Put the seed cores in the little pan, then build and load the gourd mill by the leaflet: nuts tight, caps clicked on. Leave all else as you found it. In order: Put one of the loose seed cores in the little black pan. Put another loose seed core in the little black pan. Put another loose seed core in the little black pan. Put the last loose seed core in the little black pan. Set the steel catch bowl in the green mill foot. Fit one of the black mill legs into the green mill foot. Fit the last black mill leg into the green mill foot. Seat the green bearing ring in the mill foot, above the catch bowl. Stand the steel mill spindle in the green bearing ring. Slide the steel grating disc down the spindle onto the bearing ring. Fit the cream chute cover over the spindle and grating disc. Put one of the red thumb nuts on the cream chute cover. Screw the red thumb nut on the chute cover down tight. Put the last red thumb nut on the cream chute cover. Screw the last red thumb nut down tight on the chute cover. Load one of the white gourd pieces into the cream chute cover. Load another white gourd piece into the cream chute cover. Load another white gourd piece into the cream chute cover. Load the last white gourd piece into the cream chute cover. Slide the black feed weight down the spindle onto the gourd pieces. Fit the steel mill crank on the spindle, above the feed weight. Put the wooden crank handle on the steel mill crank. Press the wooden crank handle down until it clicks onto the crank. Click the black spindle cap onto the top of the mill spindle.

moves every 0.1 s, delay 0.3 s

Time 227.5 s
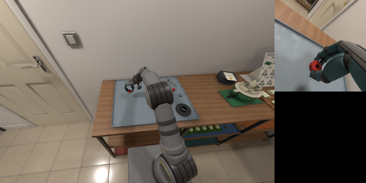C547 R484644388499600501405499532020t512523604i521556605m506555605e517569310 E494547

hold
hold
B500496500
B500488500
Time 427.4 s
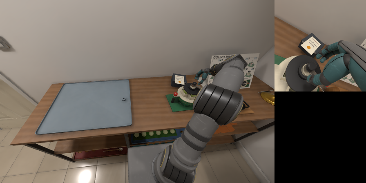C547 R594605372481598499516504599047t513510605i520569606m505570606e549555291 E494547

R485476469
R492486482
hold
hold
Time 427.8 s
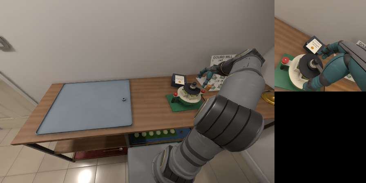C547 R588593358482598500516503599070t513498605i520581606m506580606e542549276 E494547

R500500501
hold
hold
hold
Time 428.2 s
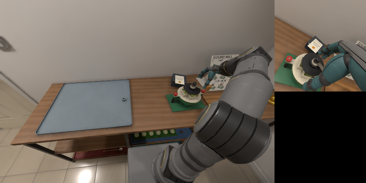C547 R586591354481598499516504599070t513498605i520581606m506580606e540549272 E494547

hold
hold
hold
hold
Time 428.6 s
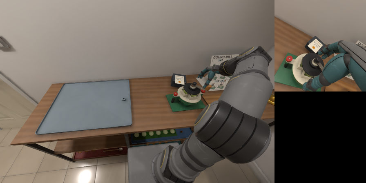C547 R586591354481598499516504599070t513498605i520581606m506580606e540549272 E494547

hold
hold
hold
hold
